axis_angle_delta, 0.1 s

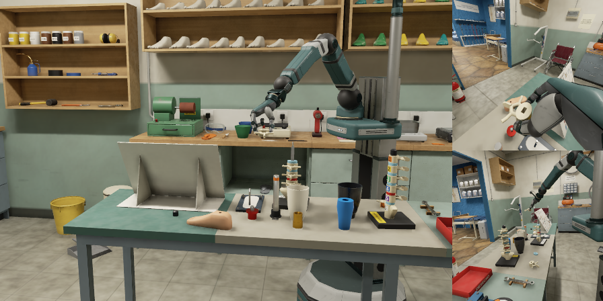R 629 415 324, 1 56 -83, 99 -9 -5, 23, tips 15 20 125, 16 72 126, 6 44 66. Base. Camera 1098 1974 546, -20 -96 -18, -98 20 0

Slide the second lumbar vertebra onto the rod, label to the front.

position: 0.1 0.0 0.0; rotation: -0.28 -0.10 -0.96 0.2; gripper: 0.8; thumb: 0.1 0.5 -0.1; index: 0.1 -0.5 -0.2; middle: 0.0 0.0 0.0
base: -5.4 0.1 -2.0
